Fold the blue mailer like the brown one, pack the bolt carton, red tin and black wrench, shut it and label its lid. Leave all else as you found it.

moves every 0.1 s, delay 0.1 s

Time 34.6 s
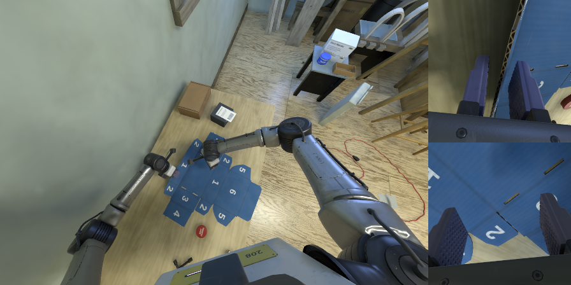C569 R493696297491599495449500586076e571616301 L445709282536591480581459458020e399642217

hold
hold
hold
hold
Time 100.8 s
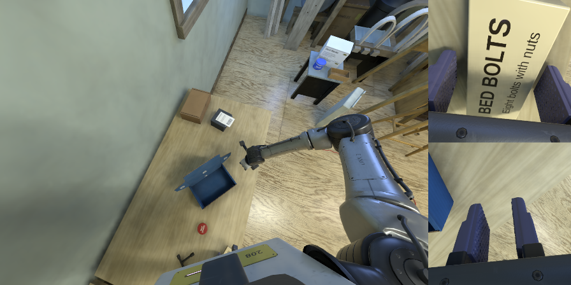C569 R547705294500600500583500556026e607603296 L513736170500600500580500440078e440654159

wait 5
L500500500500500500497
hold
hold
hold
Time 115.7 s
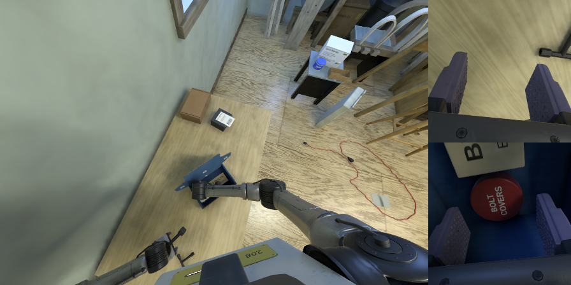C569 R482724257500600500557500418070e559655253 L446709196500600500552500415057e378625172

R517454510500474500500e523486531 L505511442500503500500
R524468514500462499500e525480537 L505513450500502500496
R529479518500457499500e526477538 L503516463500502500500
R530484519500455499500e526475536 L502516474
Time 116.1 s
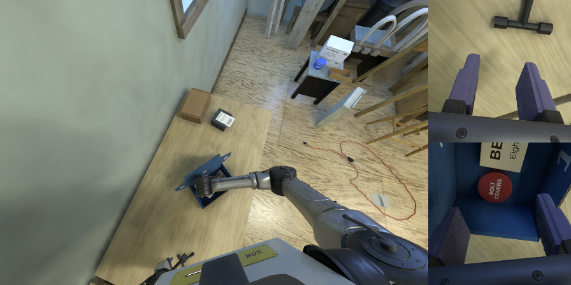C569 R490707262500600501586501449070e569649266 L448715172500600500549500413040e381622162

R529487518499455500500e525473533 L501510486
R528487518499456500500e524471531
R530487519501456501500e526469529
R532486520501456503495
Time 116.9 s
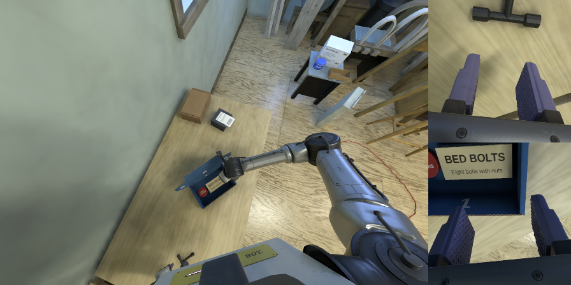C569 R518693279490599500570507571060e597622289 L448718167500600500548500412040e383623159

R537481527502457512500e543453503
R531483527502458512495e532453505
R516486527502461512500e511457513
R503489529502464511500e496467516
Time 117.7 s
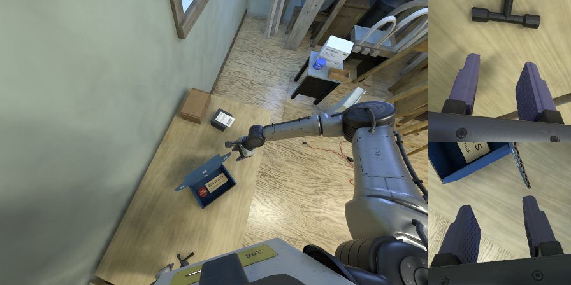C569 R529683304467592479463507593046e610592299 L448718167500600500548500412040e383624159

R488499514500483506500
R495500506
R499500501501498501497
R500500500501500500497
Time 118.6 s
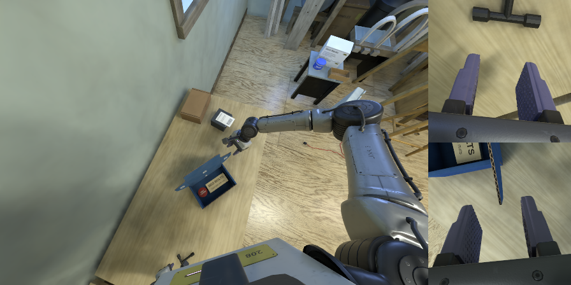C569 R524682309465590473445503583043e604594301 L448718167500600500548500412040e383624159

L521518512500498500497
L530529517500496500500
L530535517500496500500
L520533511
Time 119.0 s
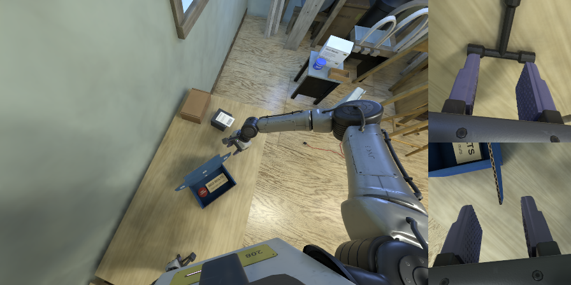C569 R524682309465590473445503583043e604593301 L457728172500600500551500414037e390632160

L507525504500499500497
L499512500
L499503499
hold
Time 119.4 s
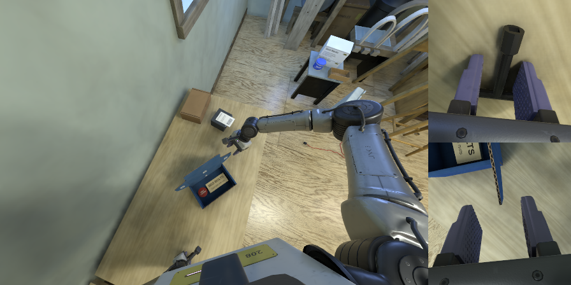C569 R524682309465590473445503583043e604593301 L461736174500600500553500415034e398639162

L500500500
L500500500500500500495
hold
L500500500500500500495
hold
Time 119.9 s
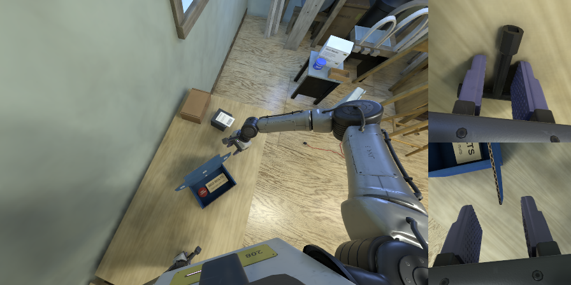C569 R524682309465590473445503583043e604594301 L461736174500600500553500415025e398639162

L500500500500500500495
hold
L500500500500500500495
hold
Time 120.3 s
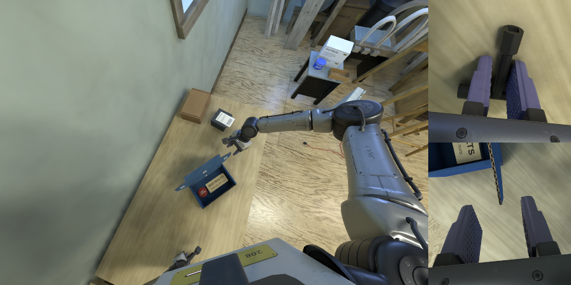C569 R524682309465590473445503583043e604594301 L461736174500600500553500415015e398639162

L500500500500500500496
hold
L500500500500500500497
hold
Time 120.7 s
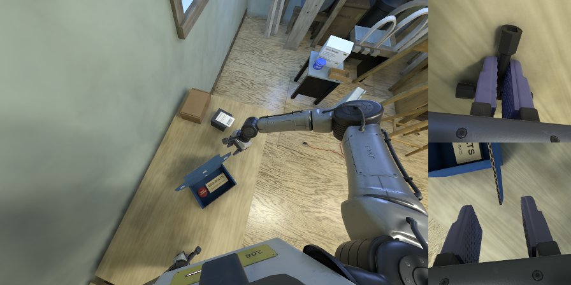C569 R524682309465590473445503583043e604593301 L461736174500600500553500415010e398639162

hold
hold
L500487500e492495502
L501473503
L507464520
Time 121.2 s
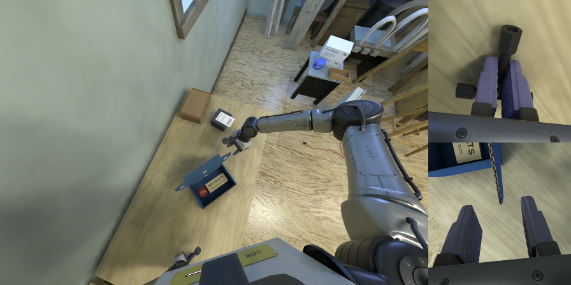C569 R524682309465590473445503583043e604594301 L461733174500600500553500415009e397638162

L516463540
L524471556500499500500
L527481562
L528486564500499500500
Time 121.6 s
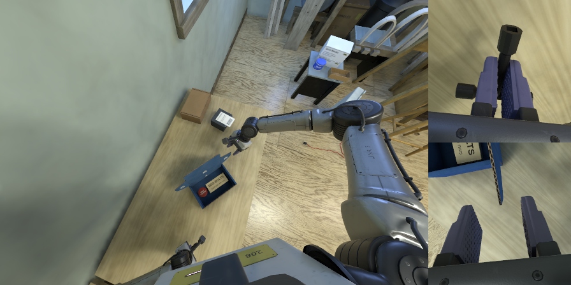C569 R524682309465590473445503583043e604594301 L468719192500600500553500415009e396640167

L528486564e524524539
L527486564500499500500e525522543
L526488564
L527490564
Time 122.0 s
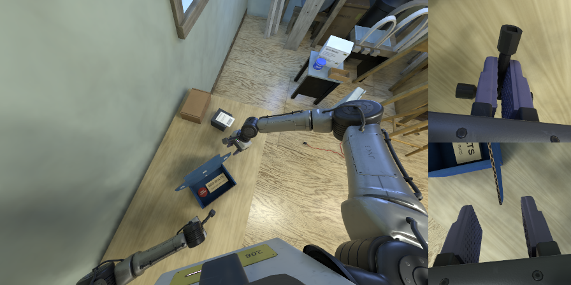C569 R524682309465590473445503583043e604593301 L480713220500600500554500416009e406650183

L528493564
L528496565501499500500
L527498564
L524499559
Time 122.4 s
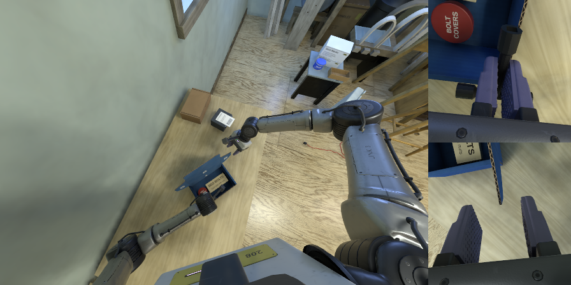C569 R524682309465590473445503583043e604593301 L493711247500600500555500417009e421656202

L522499553
L518500544
L515503534
L508517519
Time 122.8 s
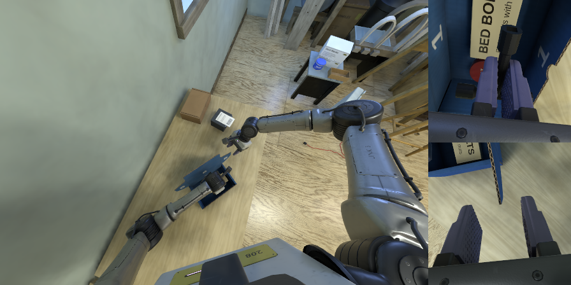C569 R524682309465590473445503583043e604593301 L502711269500600500555500417009e435656219

L502531506
L499539498
L499537498
L500526500
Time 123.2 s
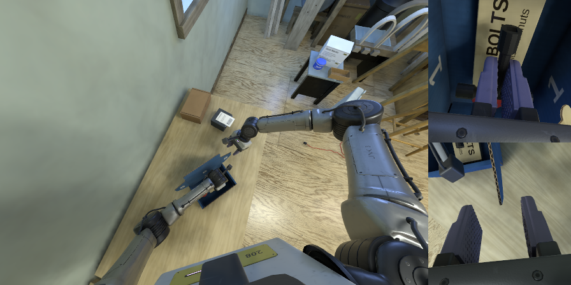C569 R524682309465590473445503583043e604593301 L503722272500600500555500417009e441655222

L500514500
L500505499
hold
hold
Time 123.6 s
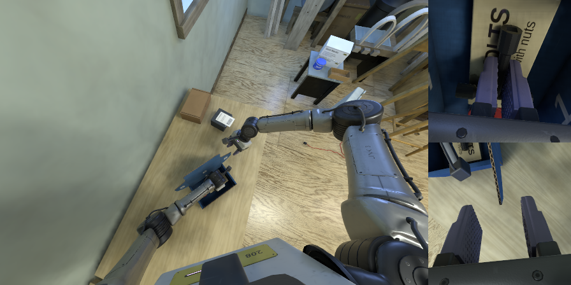C569 R524682309465590473445503583043e604593301 L503730271500600501555500417009e444656222

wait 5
L500500500499500500515
hold
hold
hold
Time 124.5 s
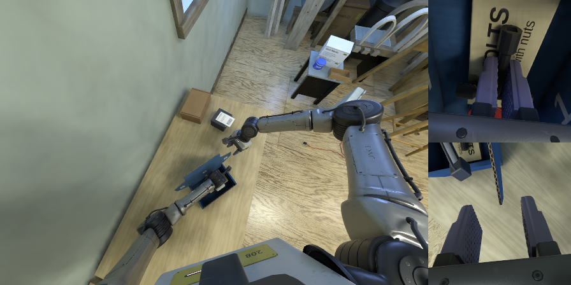C569 R524682309465590473445503583043e604593301 L503730271500600500555500417009e444656222

hold
hold
hold
hold
L500488500
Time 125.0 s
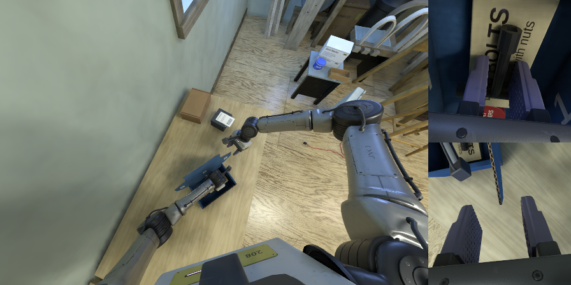C569 R524682309465590473445503583043e604593301 L503730271500600500555500417024e444656222

L500468500e486498501
L493453495501499499500e474498497
L480446486501498498500
L467449474501498497505
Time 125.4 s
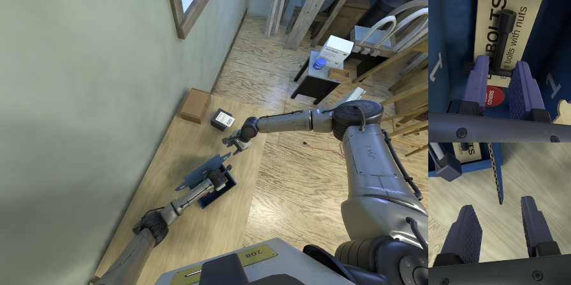C569 R524682309465590473445503583043e604593301 L502718271501600501555500417024e438655222

L457458466502497496500
L451465462503497496508
L449468461503497496500
L448468463503496495507
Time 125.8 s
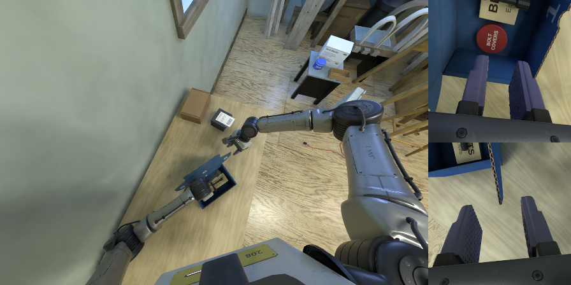C569 R524682309465590473445503583043e604593301 L485698258506600504559500419029e416653209

L446468467503495494500
L449473484503495493505
L455481510504495493500
L465488528504495493503
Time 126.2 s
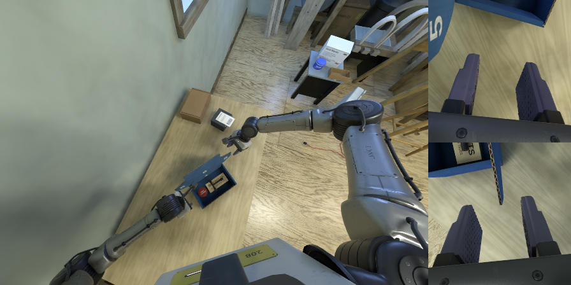C569 R524682309465590473445503583043e604593301 L463685246515598510564498423041e392641192

L476494532503496494500
L486498523502498496500
L494500510
L499500502
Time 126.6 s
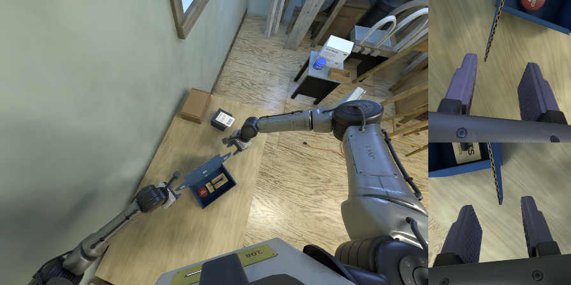C569 R524682309465590473445503583043e604593301 L452682257522596515567496426044e384633193

L500500500
hold
R495507496500501500493 L502508503500504500492
R485521489500502500500 L505523509501511500500
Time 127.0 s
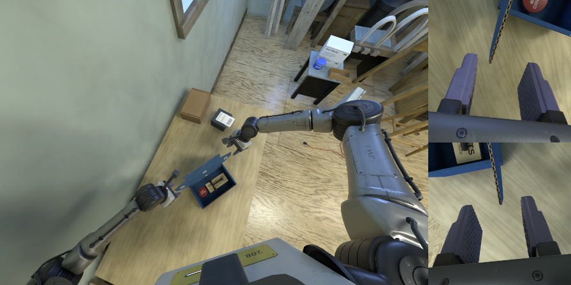C569 R524682309465590473445503583043e604593301 L452681258523596516567496426044e383633193

R481529486500502500479e479517503 L507530511501513500478
R485527489 L507528507
R492520494500501500467 L506521503500502500474
R496513496 L504515501
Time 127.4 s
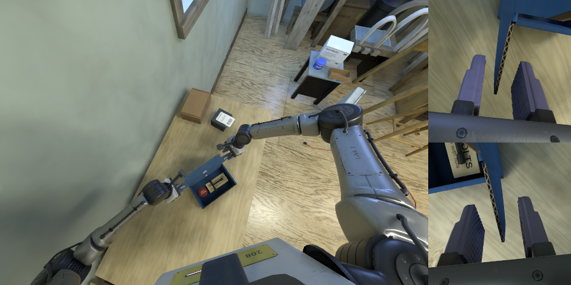C569 R518692305465590474447504585033e597600302 L454692262525596513557497418026e387637197

R497507497500500500476 L502508501
hold
hold
hold
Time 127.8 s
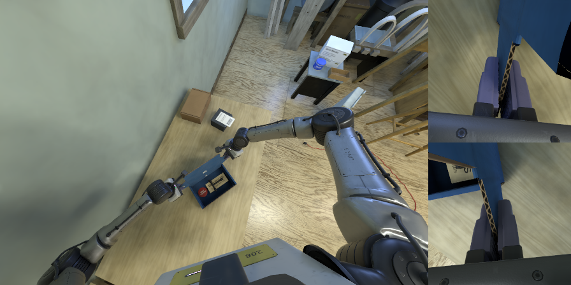C569 R517696303465590474447504585003e595603302 L455697262525596513556497417007e389638197

R501501499501504500500 L501500499500495500500
R503501497503511501500 L504500496501487501500
R504501492503520502500e517503492 L507500492502478502500
R504501488503529501500e529518478 L511500490502469502500
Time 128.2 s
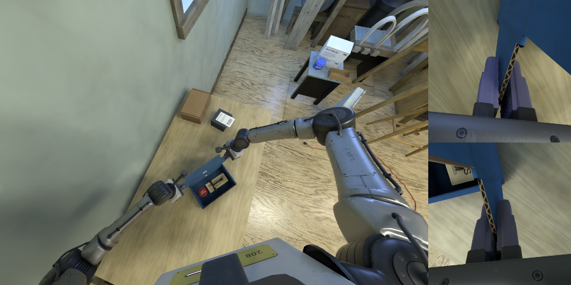C569 R517696303463590476451503587002e596603301 L456697262524596515561497421007e390639195

R504501486502534501500e536536462 L513500491502464501500
R504502485502537502500e534541455 L514501491503462501500
R502502484502539502500e524540455 L514501493503461501500
R499502484501541503500 L517501495504459501500
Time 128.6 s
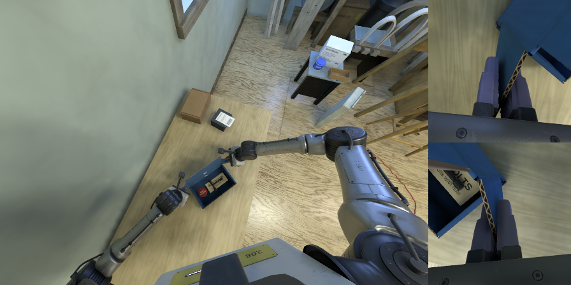C569 R519696297455589501498498600002e610614288 L461696257510596527593501462007e401647184

R496502484500542503500 L517501498504458501500
R494503485500541504500 L517502499505459501500
R492503485501539505500 L516502501508461501500
R493504486502533506500e488531464 L515503500513466503500e548507484
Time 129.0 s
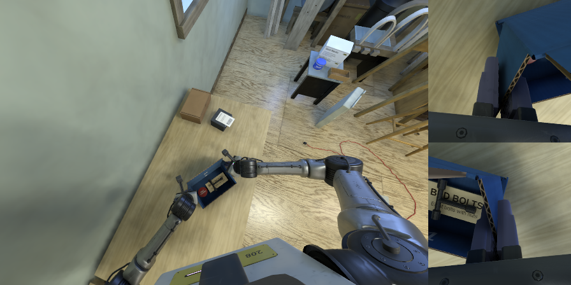C569 R518697291460586531557497582002e613631268 L467697256490594533597502522007e424655175

R495505487504526507500e490525467 L513504499519472508500e539502483
R498507488507517508500e496518469 L511507496524482513500e529499481
R502508489510508509500 L510509491528492518500e517497482
R504509490512502508500 L509509489530498521500e510497488
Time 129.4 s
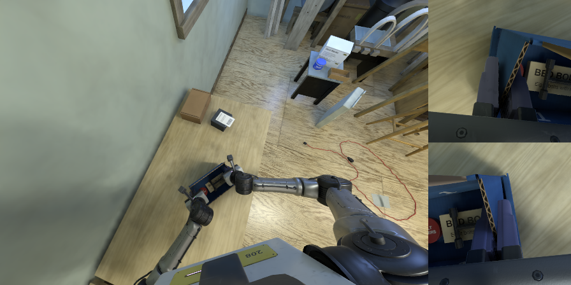C569 R516698286466578552585501553002e610642253 L473699255465581547580500560007e441657167

R504510491512500508500 L509510489530500522500e509499496
R504510492512499508500 L509511490530501521500e511503506
R503510493511500507500 L508510491528500521500e513505515
R503509494510500505500 L506508493525501519500
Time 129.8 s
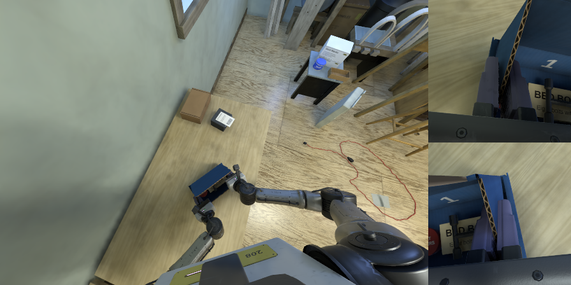C569 R518702283457561566585503552002e613644241 L476704251445539574579498561007e445657165

R502507495508499503500 L505507495521502515500
R501505497505498501500 L502505496514502510493
R500503498 L501502498506500505500
hold
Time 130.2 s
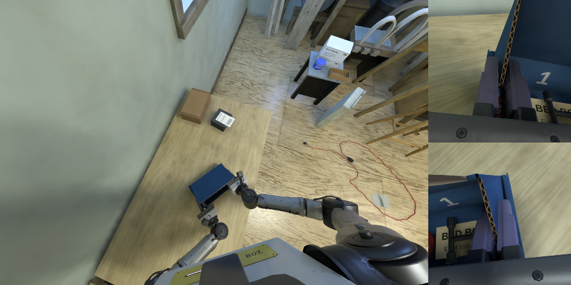C569 R520705282452550572584503554002e613645235 L478707248442502581581497558007e450659173

hold
hold
hold
hold
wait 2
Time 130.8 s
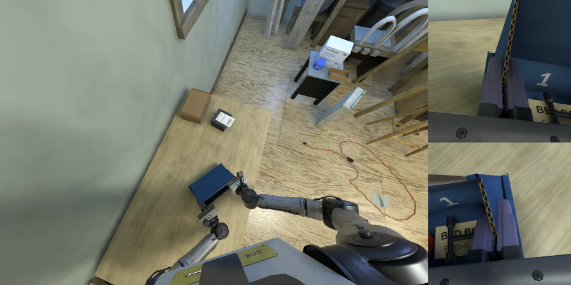C569 R520705281452550572584502554002e614645235 L478707248441500581581499559002e451659173

R500502499501497497518
R502501498502494496520
R509494490502494496500
R517485481502495495522
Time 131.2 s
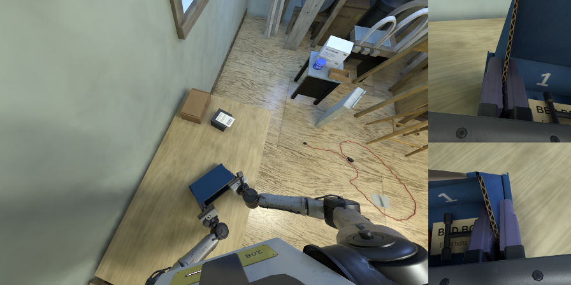C569 R520705281449550570581499559010e615644236 L478707248441500581581499559002e451659173

R524476482502489490500 L499500500501500499500
R525470489503481483509
R522468504503476478500e530458543 L500500500
R516471513502474475505e520458552
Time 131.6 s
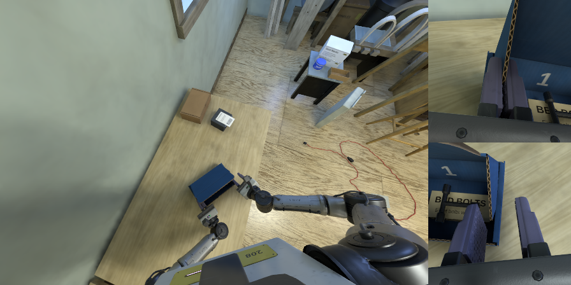C569 R530694275446558561565483574032e627634239 L478707248441500581581499559002e451659173

R511474518502473474500e511459552
R508475517502472473507
R499475516502473473500
R489475513502473474506
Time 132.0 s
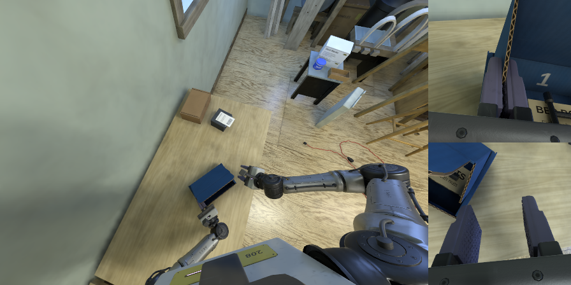C569 R535684281450574545527464589044e633616260 L478707248441500581581499559002e451659173

R476475510502472474500
R466476507502473474506
R457479501502475475500
R452484494502478478500e426507548
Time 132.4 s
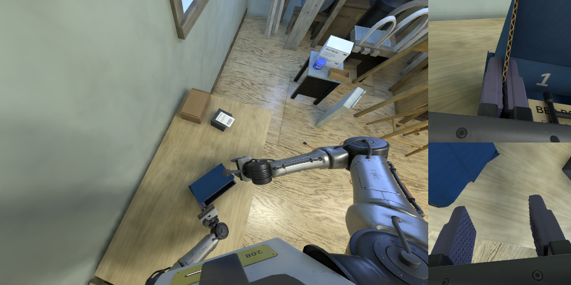C569 R524672285470591529469462587056e620612281 L478707248441500581581499559002e451659173

R451494485501485485500
R454504478501492492500
R460510475
R468511477
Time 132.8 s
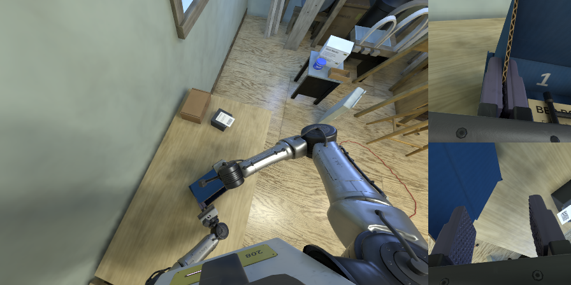C569 R504671278483595526446469578056e591617295 L478707248441500581581499559002e451659173

R486513479
R503516482
R510518486499500500500
R508519490498500499500
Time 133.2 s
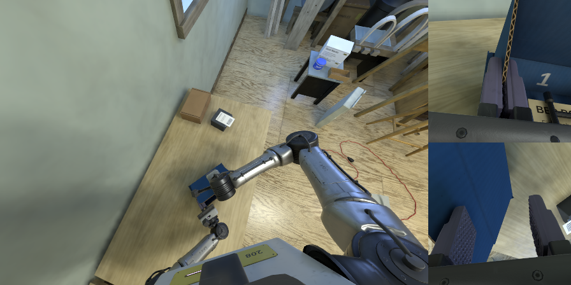C569 R499676270483595526446469578056e581625292 L478707248441500581581499559002e451659173

R506523493497500498500
R504526495496500498500
R502525498496500497500e498504496
R500523500495500496497e495502499
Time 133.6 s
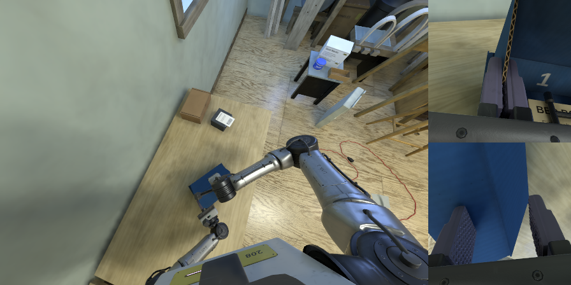C569 R502685267486597520445475580056e583628289 L478707248441499581581499559002e451659173

R499519502495500497500
R499516502496500497485
R500511501
R502507499
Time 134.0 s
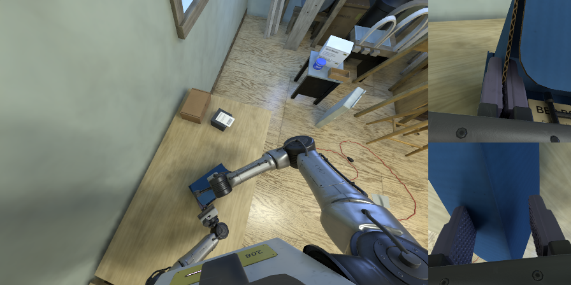C569 R501692267490599514444483581053e581629289 L478707248441500581581499559002e451659173

R501504500
hold
hold
hold
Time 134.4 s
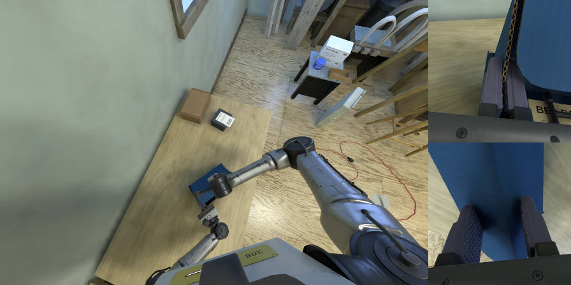C569 R502693267490599514444483581041e581630289 L478707248441500581581499559002e451659173

R500502502 L499500499500502500516
L499500498499503501520
L502500493
R500502501501500500497 L508500486500502500500
R501505500503500502500 L515500472499504501500
